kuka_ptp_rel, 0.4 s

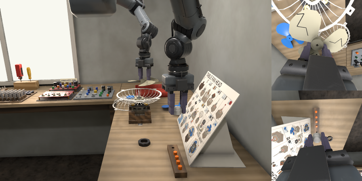R joints 77 77 -123 125 -52 -27 -139, 249 -360 207, -1 0 -100, -100 2 1, 30. L joints 76 47 -124 124 -56 -31 30, 267 224 195, 0 0 -100, -76 65 0, 41. Torso joints 594. Base. Camera -9 -1040 473, 17 95 -26, 98 -18 -4

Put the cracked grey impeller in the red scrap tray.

R: PTP_REL {A1 0.06, A2 0.02, A3 0.03, A4 0.03, A5 -0.08, A6 0.03, A7 0.03}
R: GRIP(0.4)
L: PTP_REL {A1 -1.29, A2 12.17, A3 1.74, A4 -8.51, A5 5.65, A6 6.07, A7 -19.87}
L: GRIP(31.4)
